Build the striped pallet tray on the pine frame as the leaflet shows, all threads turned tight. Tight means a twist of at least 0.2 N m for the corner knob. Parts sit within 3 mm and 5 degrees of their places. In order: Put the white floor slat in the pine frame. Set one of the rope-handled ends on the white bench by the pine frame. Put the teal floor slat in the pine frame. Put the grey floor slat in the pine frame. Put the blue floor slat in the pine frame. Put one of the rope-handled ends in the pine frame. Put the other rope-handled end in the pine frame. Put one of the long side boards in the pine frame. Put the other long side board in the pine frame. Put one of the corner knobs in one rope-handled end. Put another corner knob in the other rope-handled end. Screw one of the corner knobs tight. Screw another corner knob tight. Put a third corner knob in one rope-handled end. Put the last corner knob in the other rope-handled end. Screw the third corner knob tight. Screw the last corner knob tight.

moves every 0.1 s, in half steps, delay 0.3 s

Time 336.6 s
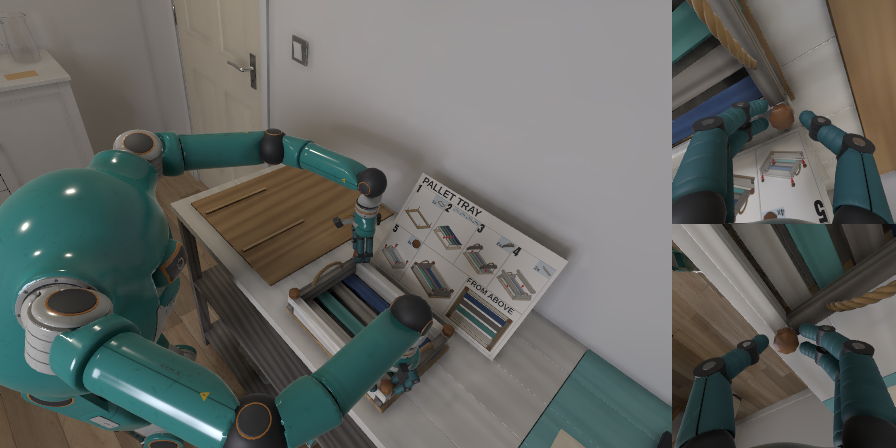C540 R546692351500600500597500525034t500474645i512525647m488525647e488638304 L536692446500600500471500596034t500526645i512475646m488475646e473640486

hold
Rt500504500i500496500m500496500 Lt500496500i500503500m500503500
Ri500495500m500495500 L501500501i500504500m500504500
Rt500504500i500495500m500495500 Lt500496500i500504500
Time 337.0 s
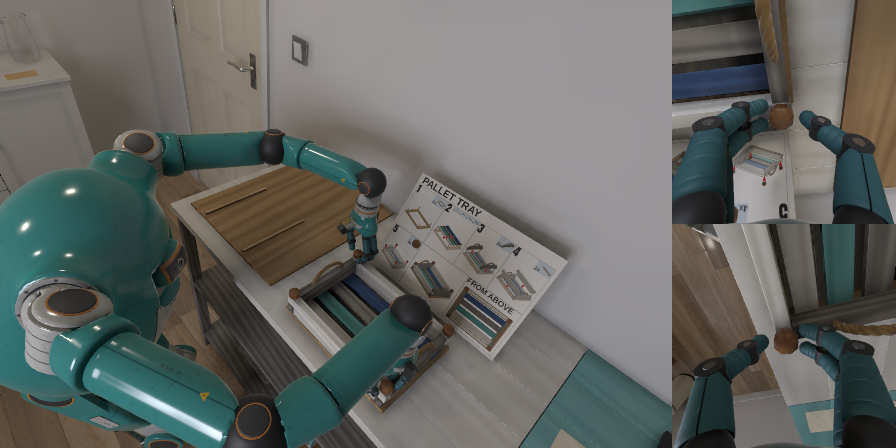C540 R546692351500600500587500550034t500474645i512525647m488525647e488638304 L536692446500600500446500584034t500526645i512475646m488475646e473640487

Rt500504500i500495500m500495500 Lt500496500i500504500m500504500
Rt500504500i500495500m500495500 Lt500496500i500504500m500504500
Rt500504500i500495500m500495500 Lt500496500i500504500m500504500
Rt500504501i500498500m500500499 L500500500501502501500t500496500i500499500m500504500
R500500500500508500500t500503499i500497499m500497499 L501500501501508501500t500498500m500499500
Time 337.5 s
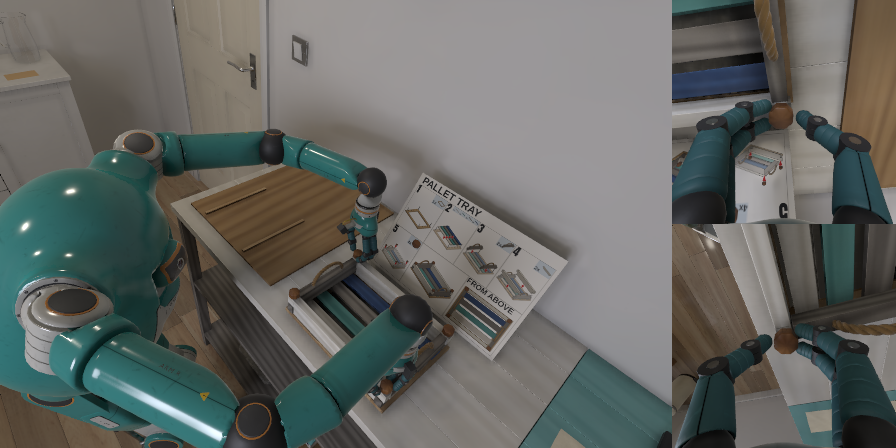C540 R546692351500600500587500550024t500479645i512520647m488520647e488638304 L536692446500600500446500584025t500522645i512479646m488479646e473640487

R500500500500546500500t500508497i500493497m500492497 L501500501500544500500t500496498i500504499m500503499
R500500500500586500500t500512494i500489496m500488496 L501500501499584499500t500492497i500509498m500507498
R499500501500604500500t500509496i500492497m500491497 L500500500499604501500t500493497i500508498m500507498
R499498501500608497500t500510496i500491497m500491497 L500500500499606501500t500492497i500508498m500507498
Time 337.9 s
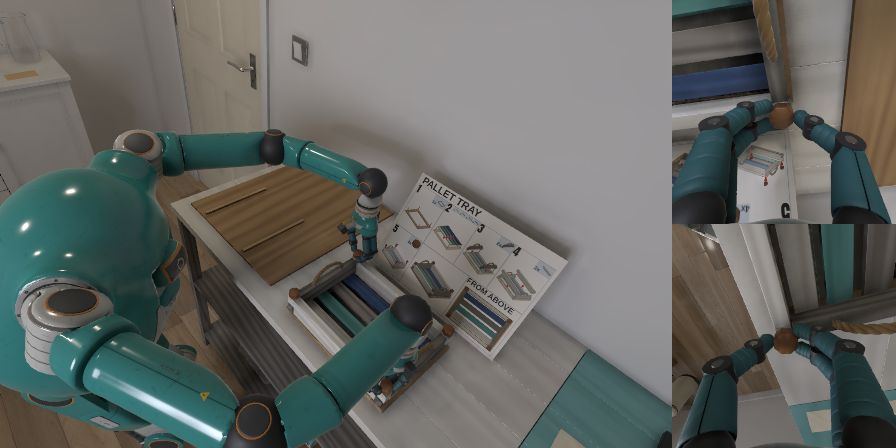C540 R546692351500600500588500548020t500481646i512518647m488519647e488638304 L537692446500600500449500586021t500518646i512479647m488481647e473640486

R500498500500608497500m500490497 L500500500500606500500t500491496i500508497m500508497
R500498500500608500500 L500500500500608500500t500492497m500507498
R500498500500608500500t500512496i500490497m500490497 L500500500500608500500t500491496i500509497m500508497
R500498500499608499500t500514494i500489496m500489496 L500500500500606500500t500489496i500510497m500509497
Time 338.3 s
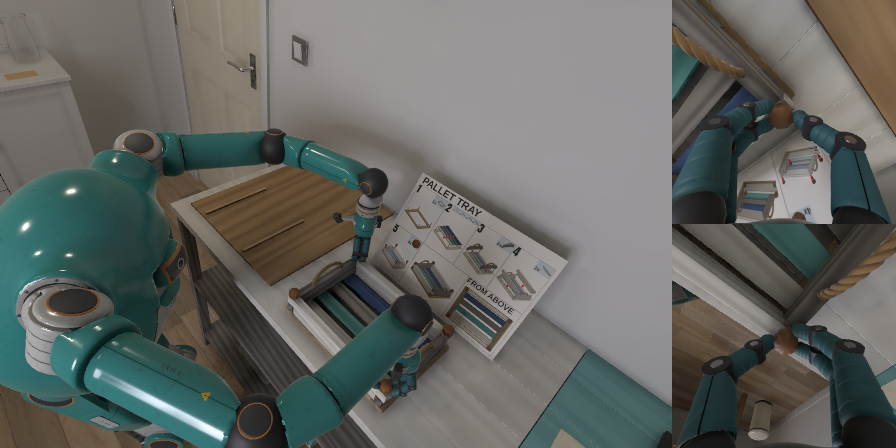C540 R546692351500600500597500477018t500482645i512516646m488518646e488638304 L537693446500600500518500598018t500517645i512481646m488482646e473640486

R500498500500610497500t500515494 L500500500499608501500t500488495i500511496m500510496
R501498501500610497500 L500500500499608501500
R501498501499608499500 L499500501500606500500
R501498501499608499500 L499500501500606500500i500510497m500510497
